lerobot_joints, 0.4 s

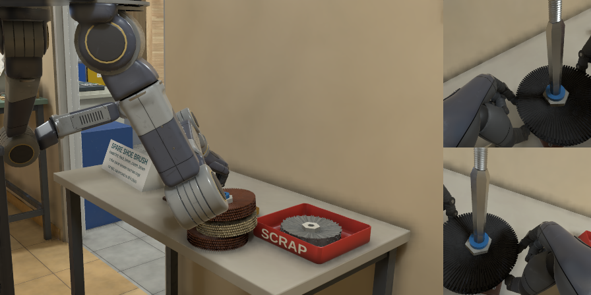R joints 37 29 -89 101 1 -69 74, 457 7 60, 5 33 -94, 99 -13 0, 24, tips 12 19 124, 14 74 125, 7 44 73, -10 40 65, -22 39 58. L joints 75 22 -85 102 34 -63 14, 473 147 60, -3 -33 -94, -99 11 0, 23, tips 14 -22 124, 14 -76 125, 6 -44 72, -10 -40 65, -21 -39 58. Torso joints 605. Base. Camera -326 -976 473, 63 74 -23, 76 -64 2
{"right_j1.pos": 36.9, "right_j2.pos": 28.5, "right_j3.pos": -89.1, "right_j4.pos": 100.9, "right_j5.pos": 1.1, "right_j6.pos": -69.0, "right_j7.pos": 74.3, "right_grip.pos": 25, "right_thumb_x.pos": 12.5, "right_thumb_y.pos": 19.4, "right_thumb_z.pos": 124.0, "right_index_x.pos": 13.9, "right_index_y.pos": 74.0, "right_index_z.pos": 125.1, "right_middle_x.pos": 6.7, "right_middle_y.pos": 43.7, "right_middle_z.pos": 72.7, "right_ring_x.pos": -10.1, "right_ring_y.pos": 40.0, "right_ring_z.pos": 64.6, "right_little_x.pos": -21.6, "right_little_y.pos": 39.4, "right_little_z.pos": 58.3, "left_j1.pos": 74.9, "left_j2.pos": 21.8, "left_j3.pos": -84.6, "left_j4.pos": 101.8, "left_j5.pos": 33.6, "left_j6.pos": -63.1, "left_j7.pos": 13.6, "left_grip.pos": 24, "left_thumb_x.pos": 14.3, "left_thumb_y.pos": -21.9, "left_thumb_z.pos": 124.2, "left_index_x.pos": 13.6, "left_index_y.pos": -76.0, "left_index_z.pos": 125.2, "left_middle_x.pos": 6.0, "left_middle_y.pos": -44.0, "left_middle_z.pos": 72.3, "left_ring_x.pos": -9.8, "left_ring_y.pos": -40.3, "left_ring_z.pos": 64.7, "left_little_x.pos": -21.4, "left_little_y.pos": -39.1, "left_little_z.pos": 58.4, "t1.pos": 604.7, "forward.pos": 0.0, "left.pos": 0.0, "turn_left.pos": 0.0}

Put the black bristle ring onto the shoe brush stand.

{"right_j1.pos": 39.3, "right_j2.pos": 28.0, "right_j3.pos": -90.5, "right_j4.pos": 101.6, "right_j5.pos": 1.4, "right_j6.pos": -68.0, "right_j7.pos": 73.3, "right_grip.pos": 24, "right_thumb_x.pos": 15.0, "right_thumb_y.pos": 20.2, "right_thumb_z.pos": 124.1, "right_index_x.pos": 15.0, "right_index_y.pos": 73.4, "right_index_z.pos": 125.1, "right_middle_x.pos": 6.6, "right_middle_y.pos": 43.7, "right_middle_z.pos": 72.7, "right_ring_x.pos": -10.2, "right_ring_y.pos": 40.0, "right_ring_z.pos": 64.5, "right_little_x.pos": -21.4, "right_little_y.pos": 39.5, "right_little_z.pos": 58.2, "left_j1.pos": 75.0, "left_j2.pos": 22.0, "left_j3.pos": -84.6, "left_j4.pos": 101.3, "left_j5.pos": 34.9, "left_j6.pos": -62.9, "left_j7.pos": 12.5, "left_grip.pos": 22, "left_thumb_x.pos": 15.4, "left_thumb_y.pos": -21.9, "left_thumb_z.pos": 124.2, "left_index_x.pos": 14.9, "left_index_y.pos": -72.2, "left_index_z.pos": 124.9, "left_middle_x.pos": 5.9, "left_middle_y.pos": -44.0, "left_middle_z.pos": 72.3, "left_ring_x.pos": -9.8, "left_ring_y.pos": -40.4, "left_ring_z.pos": 64.5, "left_little_x.pos": -20.9, "left_little_y.pos": -39.1, "left_little_z.pos": 59.2, "t1.pos": 605.4, "forward.pos": 0.0, "left.pos": 0.0, "turn_left.pos": 0.0}
